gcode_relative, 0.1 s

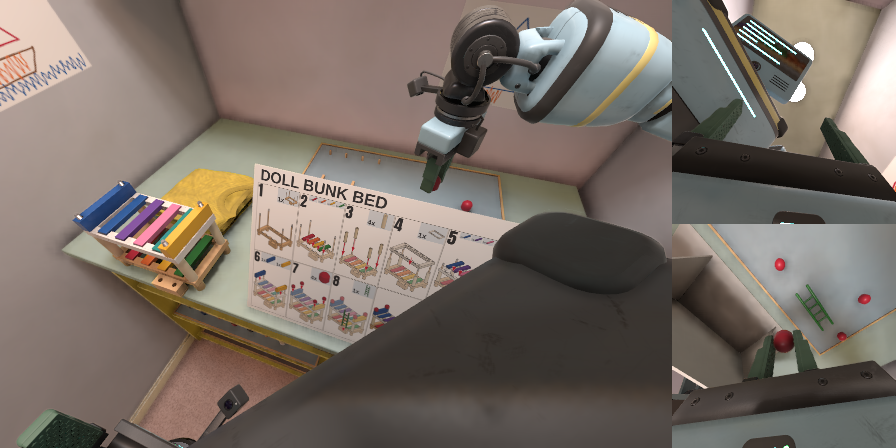R 392 -376 231, 0 0 -100, 26 -96 0, 26. L 223 90 306, 0 -20 98, 76 63 13, 110. Base. Head -30 50. Camera 159 -41 549, 56 -32 -76, -50 -87 0

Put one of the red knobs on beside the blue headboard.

T1 G91 G1 X0.0 Y0.0 Z0.0 A0.0 B0.0 C0.0 S0.2
M100 (base) 6.2 7.4 -0.3
